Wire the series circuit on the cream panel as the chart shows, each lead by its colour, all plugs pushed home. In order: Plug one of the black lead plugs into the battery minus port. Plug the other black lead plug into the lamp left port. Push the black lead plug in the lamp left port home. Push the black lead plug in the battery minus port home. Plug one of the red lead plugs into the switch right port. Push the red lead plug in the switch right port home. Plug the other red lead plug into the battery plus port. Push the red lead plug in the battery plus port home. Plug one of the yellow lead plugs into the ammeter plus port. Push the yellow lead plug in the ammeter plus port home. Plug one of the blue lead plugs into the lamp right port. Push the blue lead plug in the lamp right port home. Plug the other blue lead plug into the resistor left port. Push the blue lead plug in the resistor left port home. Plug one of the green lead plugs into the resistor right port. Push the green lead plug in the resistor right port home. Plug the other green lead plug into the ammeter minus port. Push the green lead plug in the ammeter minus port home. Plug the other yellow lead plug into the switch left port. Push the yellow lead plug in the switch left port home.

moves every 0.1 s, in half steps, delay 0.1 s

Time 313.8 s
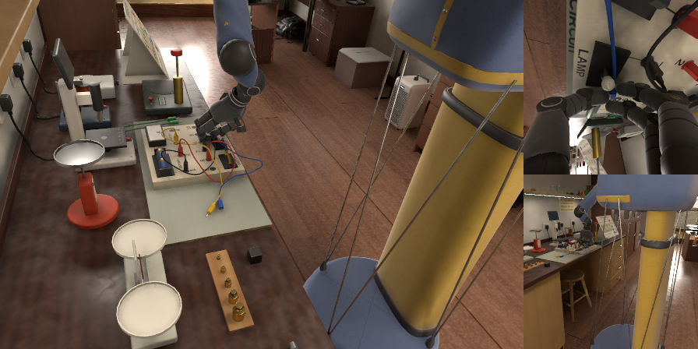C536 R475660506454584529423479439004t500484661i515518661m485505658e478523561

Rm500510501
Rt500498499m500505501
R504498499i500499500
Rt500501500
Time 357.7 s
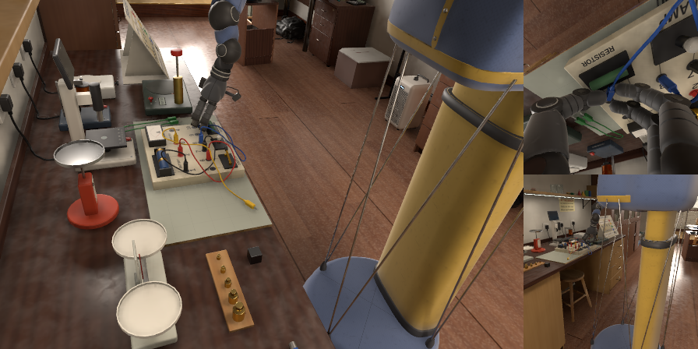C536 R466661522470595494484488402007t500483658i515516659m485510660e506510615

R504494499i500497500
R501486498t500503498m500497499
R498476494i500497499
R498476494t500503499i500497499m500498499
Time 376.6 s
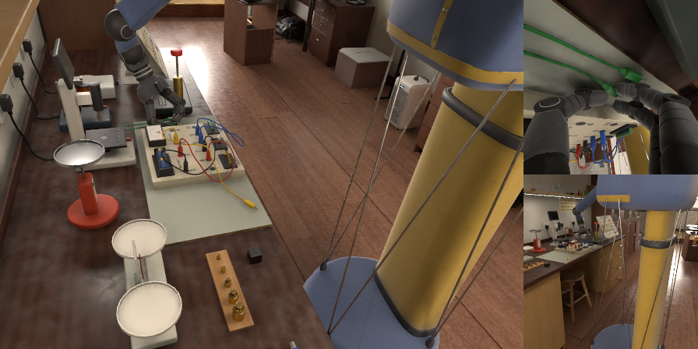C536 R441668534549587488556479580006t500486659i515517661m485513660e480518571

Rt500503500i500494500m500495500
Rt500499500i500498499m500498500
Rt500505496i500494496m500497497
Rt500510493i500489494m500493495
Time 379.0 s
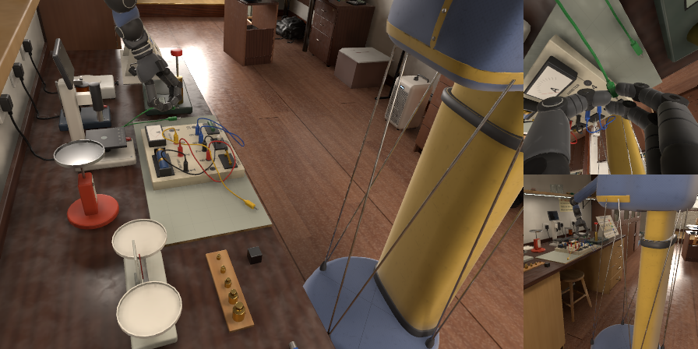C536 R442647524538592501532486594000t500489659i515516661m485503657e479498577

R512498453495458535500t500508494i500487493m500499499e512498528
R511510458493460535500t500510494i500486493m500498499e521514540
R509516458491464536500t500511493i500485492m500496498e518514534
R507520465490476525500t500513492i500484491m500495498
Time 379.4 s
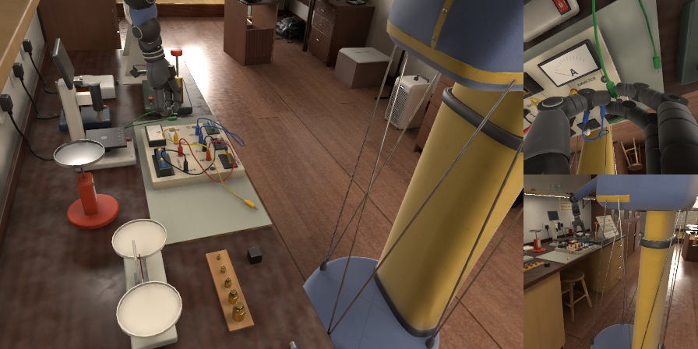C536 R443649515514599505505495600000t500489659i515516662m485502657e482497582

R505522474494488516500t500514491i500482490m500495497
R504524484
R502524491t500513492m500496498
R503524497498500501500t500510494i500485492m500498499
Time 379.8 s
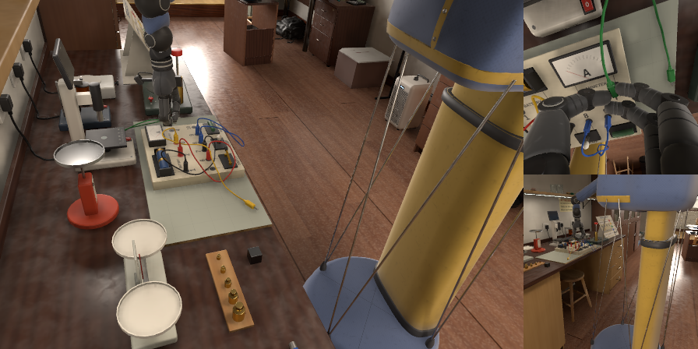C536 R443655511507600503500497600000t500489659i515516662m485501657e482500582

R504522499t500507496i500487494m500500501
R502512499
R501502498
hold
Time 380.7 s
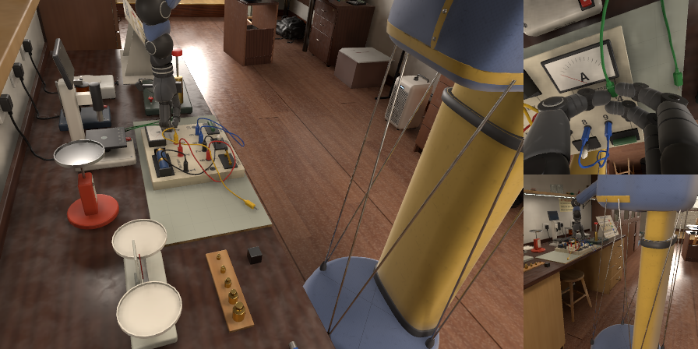C536 R443658512507600502500498600000t500488660i515515662m485502657e482503582

Rt500496500i500504500m500504501
Rt500495500i500505500m500505501
Rt500493499i500505499m500513501
Rt500495499i500501499m500512501
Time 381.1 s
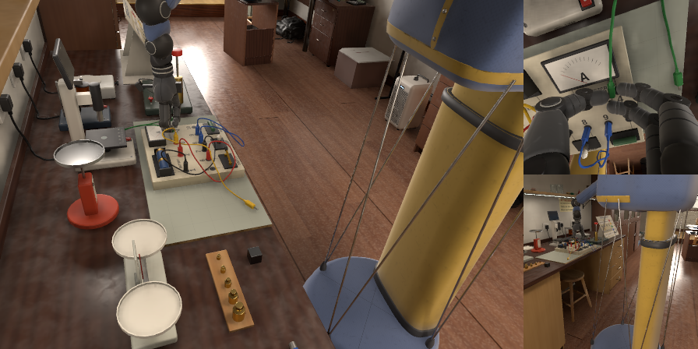C536 R443658512507600502500498600006t500484660i515519662m485506658e482503582

Ri500498499m500509501
hold
R502498499502500499500i500498499m500502501
R500498500503496489500
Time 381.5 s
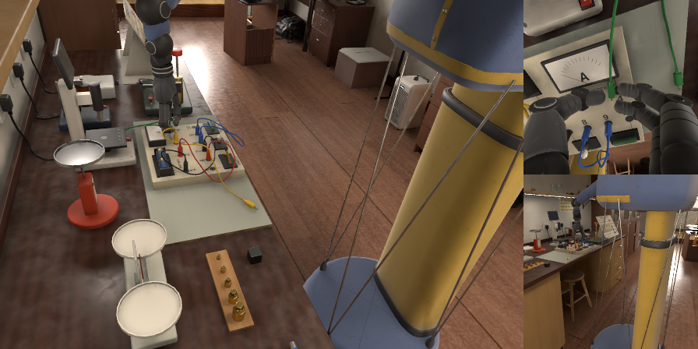C536 R443658512507600502500498600015t500480659i515519661m485517659e482503582

R500498500502494479500
R496496499503492474500t500501500
R496498501505492474500
R498498501507492473500
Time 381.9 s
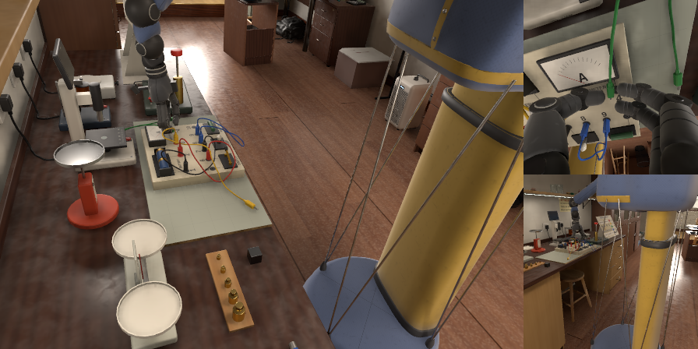C536 R443658512521598504495497600015t500480659i515518660m485518660e478504572

R500498500507492471500
R498498501505492472500
R498496501503492474500
R500496500504494484500
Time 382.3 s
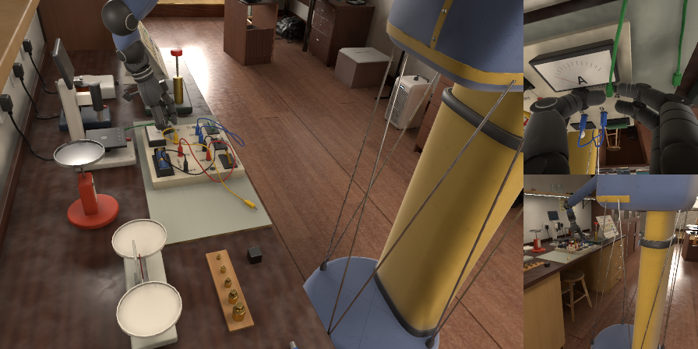C536 R443659512540591509489495599015t500481659i515518660m485518660e473507557

hold
hold
R503500497498504499500
R503502495495506497500
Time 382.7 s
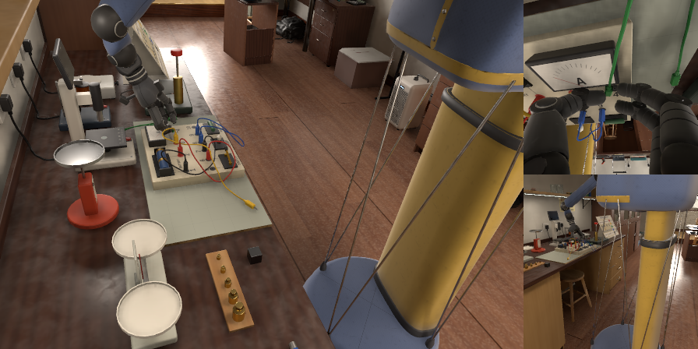C536 R443658512544589510487495599015t500481659i515518660m485518660e472508554

R503502497495506497500
R503502497495506497500t500504500i500496500m500496500
R503502497498506499500t500504500i500495500m500495500
Rt500504500i500495500m500495500
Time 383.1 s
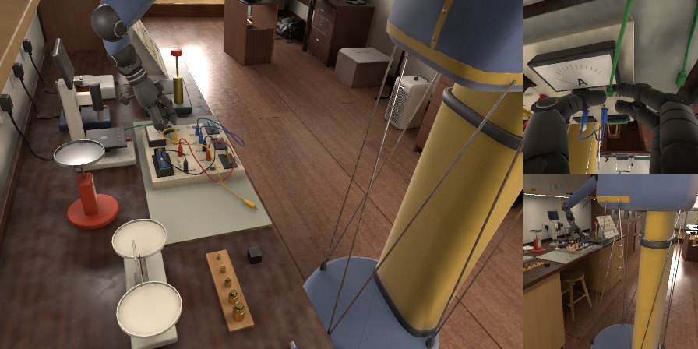C536 R443659511546589505491500600011t500483659i515516660m485516660e473510556

R502500499t500504500i500495500m500495500
Rt500499500i500499500m500495500
Rm500495500
Rt500503498i500497498m500498499
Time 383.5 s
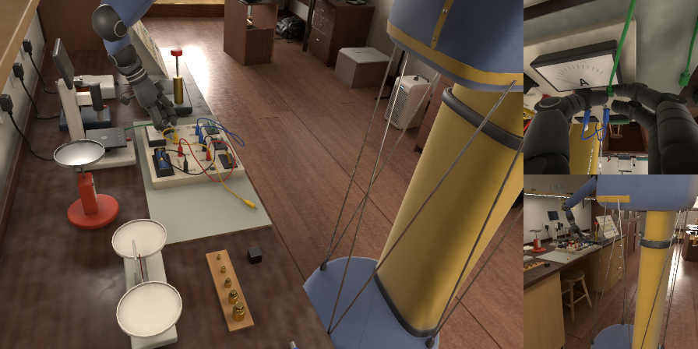C536 R444659511546589504491500600005t500484659i515513661m485510660e473510557

Rt500510495i500492496m500495496
Rt500515491i500487493m500491493
Rt500516490i500486493m500491494
Rt500516490i500484492m500493497
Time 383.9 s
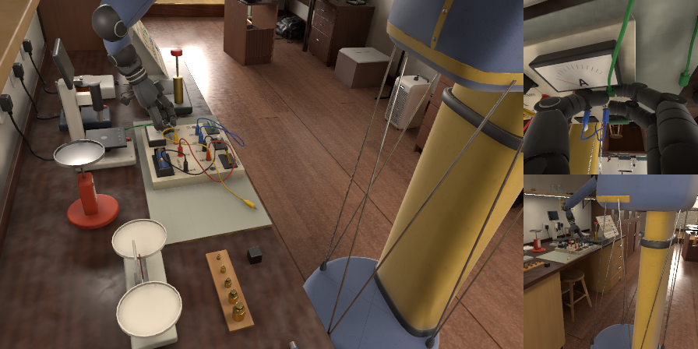C536 R444659511546589504491500600000t500486658i515514660m485503655e473510556

R502494501t500516490i500483491
R504488501501500502500i500482491m500496499
R507482502504500507500t500516489i500481490m500496498
R509476504506498515500t500513491i500483491m500498499
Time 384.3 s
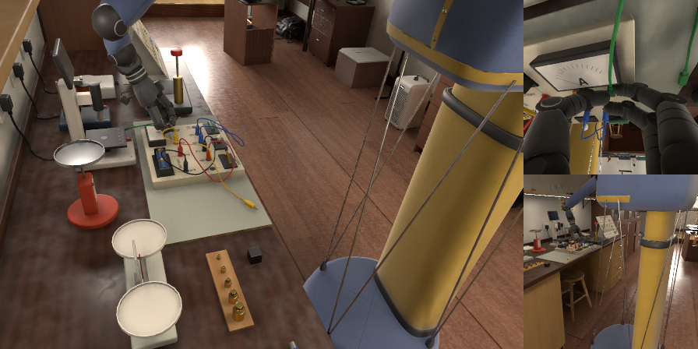C536 R444658511545589505491499600000t500487659i515514661m485500655e474508559

R513472501507498519500t500510494i500486494m500501501
R513470501506498521500t500508496i500488495m500502502
R513472501507496519500t500508495
R511474503507496517500
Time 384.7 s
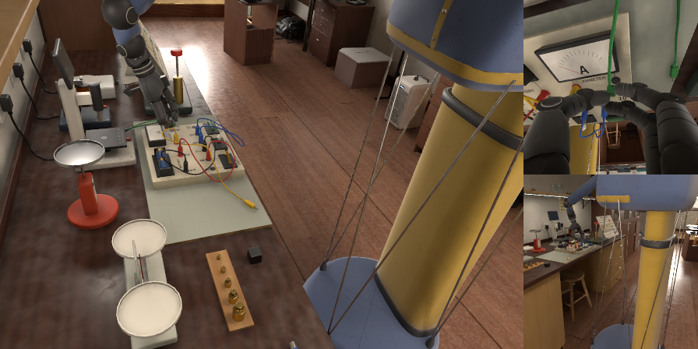C536 R445653513533594510490493599000t500487660i515514662m485502657e476501567

R508482500505498511500
hold
hold
hold
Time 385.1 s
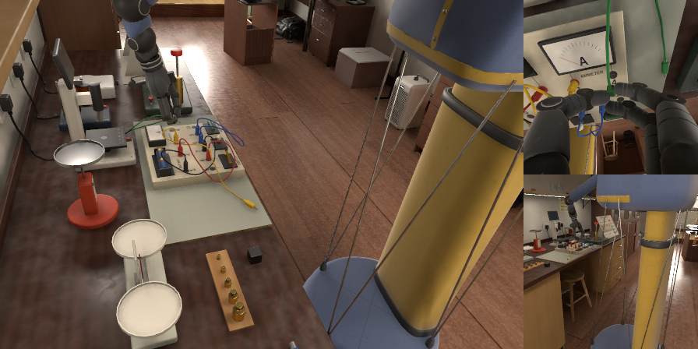C536 R446651513526596513489489599000t500487660i515513662m485502657e476499569

R511494503492492515500e516488541
R521492509483486530500e538484591
R527488513479482535500t500509494i500488494e563502628
R527488513477482536500t500511493i500487493m500499499e571520628
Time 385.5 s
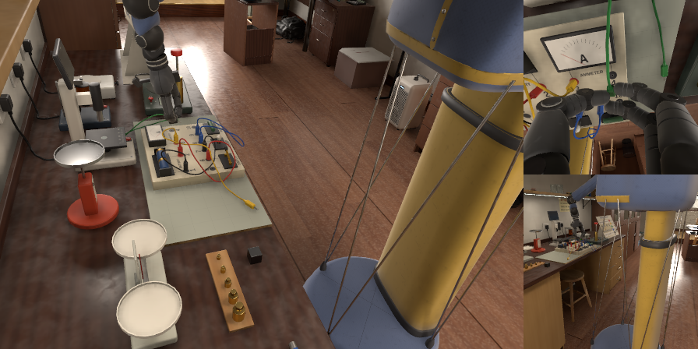C536 R448650514513599508484494598000t500487660i515513662m485502657e483497584

R525488514476482534500t500512491i500485492m500497498
R525490514474482532500t500514490i500484491m500496497
R527488515474480532500t500515489i500483490m500496497
R530490519474480532500t500517488i500481489m500495497
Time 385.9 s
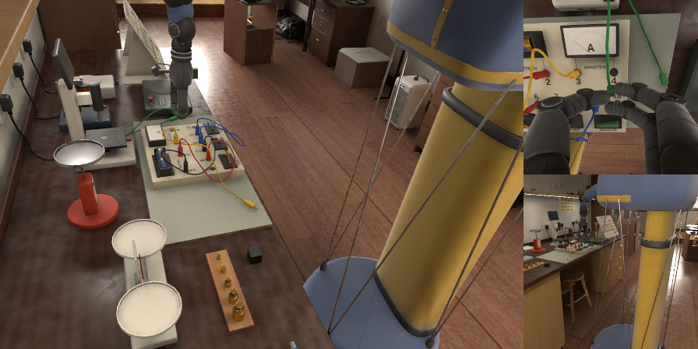C536 R451649517490599491470505595000t500487660i515514662m485501656e499499608

R533494520471480531500
R531500523470480527500i500480489m500495497
R528510519475484523500t500518488m500495497
R521520515480488518500
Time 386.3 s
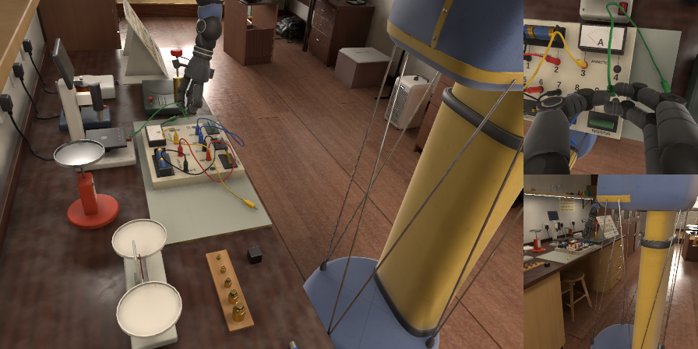C536 R457648521474592471455515588000t500488660i515514662m485500656e517502626

R515526510488492510500
R512524507
R509512502t500516488i500480489
Rt500513491i500483491m500498499
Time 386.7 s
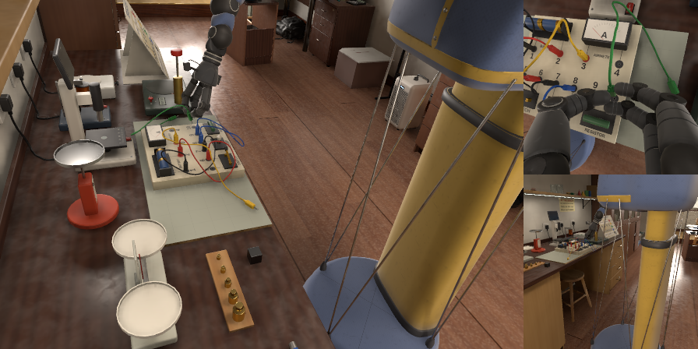C536 R460654522471589464450518585000t500488660i515514662m485500656e521505629

R502496499499500502500t500509494i500486493m500501501
hold
R502498499
hold
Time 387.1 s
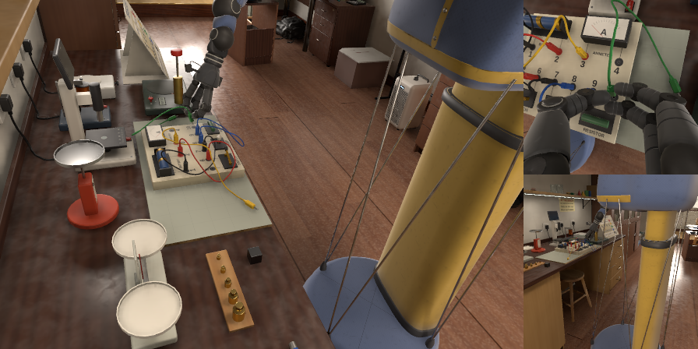C536 R460654523470588464450518585000t500488660i515514662m485501657e522505630

R504504499
R506510498
R506510498e492502494
R504506501
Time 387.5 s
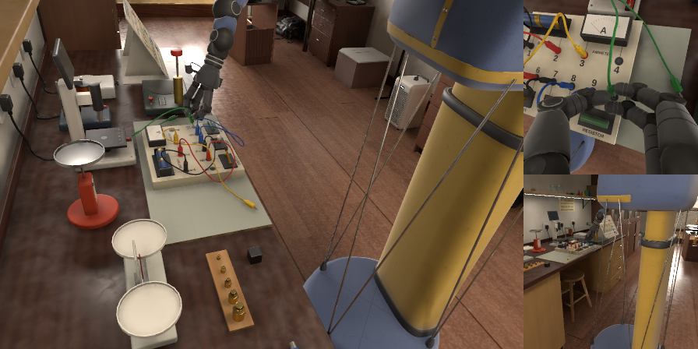C536 R460656523470588463450518585000t500488660i515514662m485501657e521506629

R504504501
hold
R504500499
R504500501
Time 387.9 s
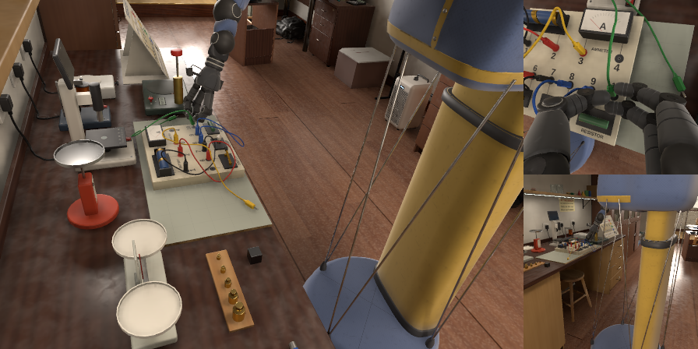C536 R460657523470588463450518585000t500488660i515514662m485501657e521506629

R507500502
R509500502t500511493i500485493m500499499
R509500504t500512491i500484491m500497498
R509502504t500514490i500483491m500496498
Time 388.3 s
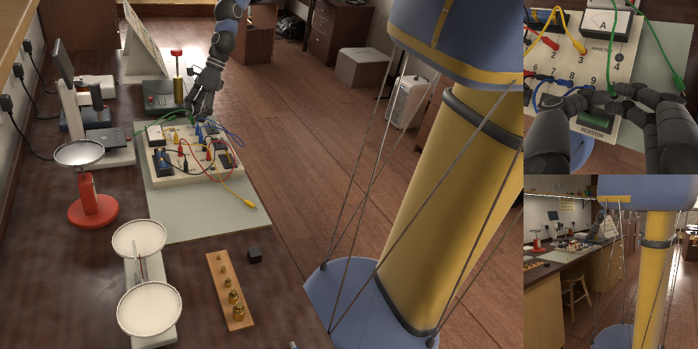C536 R461657523470588463450518585000t500488660i515514662m485501657e521506629

R511502503t500515489i500481490m500495497
R511502503t500517488i500480489m500494497
R509504502t500518487m500494496
R506506500i500479488
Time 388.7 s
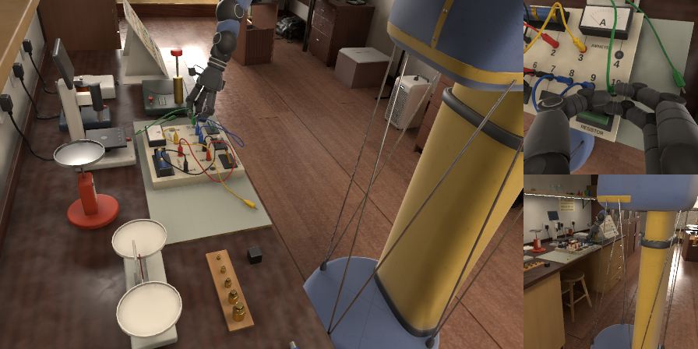C536 R462657524470588463450518585000t500488660i515514662m485500657e522506630

R504506499
hold
hold
hold
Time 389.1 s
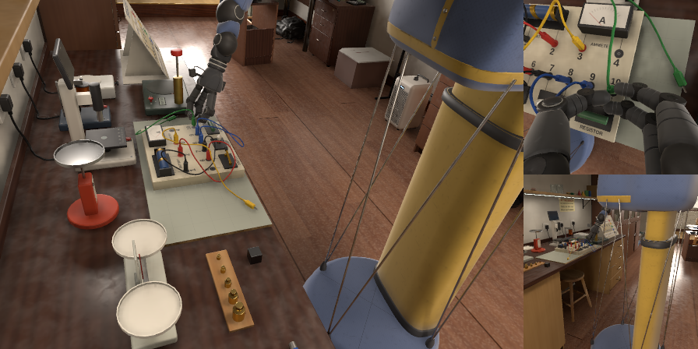C536 R462658524470588463450518584000t500488660i515514662m485500657e522506630

Rt500510494i500489495m500497498
Rt500500499i500499500m500499500
Rt500498500i500501500m500502500
Rt500497500i500503500m500503500
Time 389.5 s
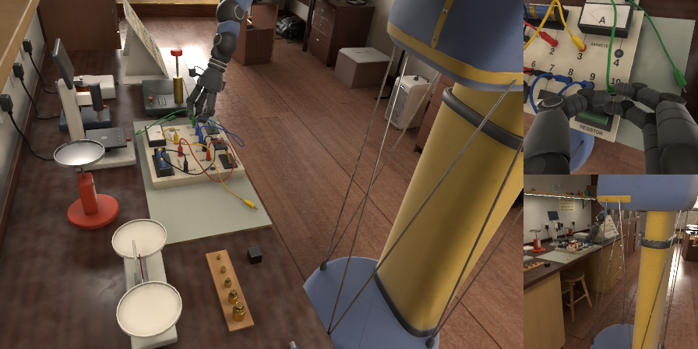C536 R462658524470588463450518585000t500487660i515514662m485500657e522506630

Rt500496500i500505500m500505500
Rt500493499i500507499m500513501
Rt500495499i500504499m500514502
Ri500500499m500512503
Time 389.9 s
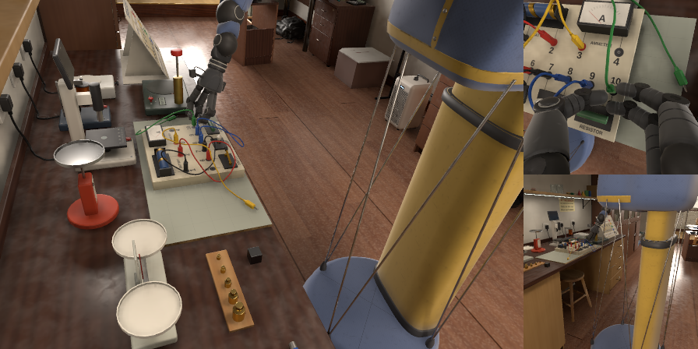C536 R463658524470588463450518585007t500483660i515518662m485506657e522506629

Rt500500499i500498499
hold
R501494498510496493500i500499499
R501488496530486481500
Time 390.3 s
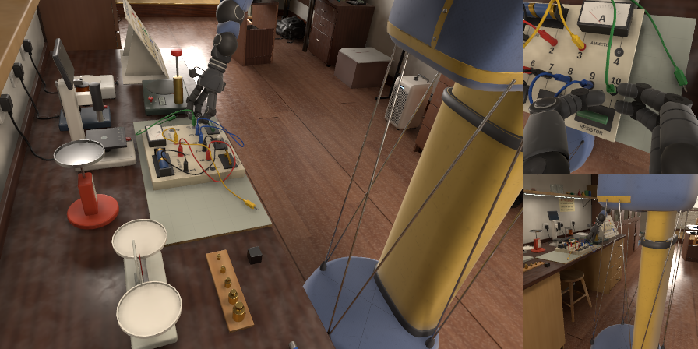C536 R463658524470588463450518585015t500480659i515518661m485517660e522506629

R496480495544478473500
R493478496550476470500e388470394
R494480500551476467500e397498389
R498484499536482473500e429514416
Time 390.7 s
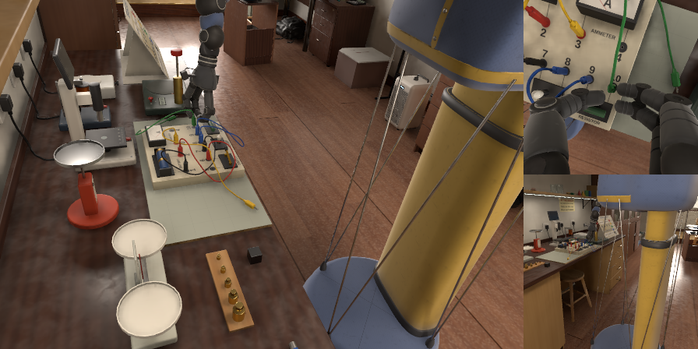C536 R462656525491599488439504579015t500480658i515518660m485517660e502502611

hold
R502494501507498496500
hold
hold
